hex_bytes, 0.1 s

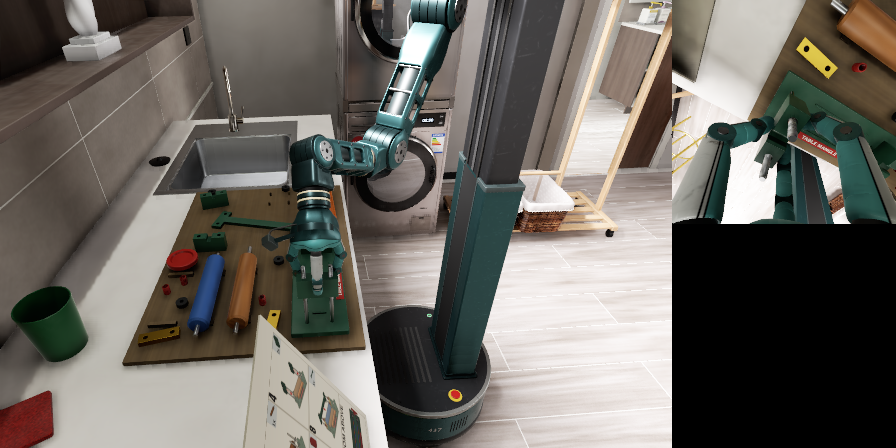R -46 534 597, 0 100 -8, -7 8 99, 33, tips 0 -21 152, 23 13 153, -23 13 152. Base. Camera 672, -1 56 83, 100 2 0

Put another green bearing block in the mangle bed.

80080F82F8C58137FEE01800800800800800800800800800800800800
